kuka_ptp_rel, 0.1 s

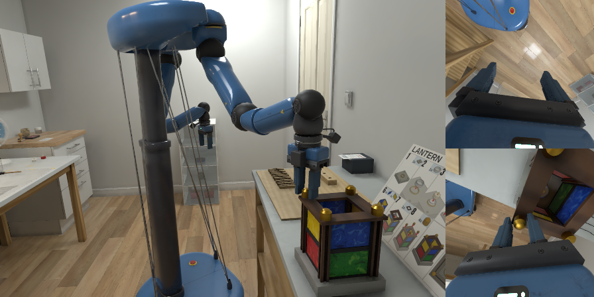R joints 96 45 63 0 -108 79, 14 -806 207, 0 0 -100, 9 -100 0, 33. L joints 9 -25 134 0 -109 -9, 271 244 102, 0 0 -100, 0 100 0, 94. Torso joints 787. Base. Camera -539 -1325 512, 49 84 -24, 85 -52 -5

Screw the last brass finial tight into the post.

R: PTP_REL {A1 0.08, A2 0.10, A3 -0.16, A4 0.22, A5 -0.02, A6 -11.65}
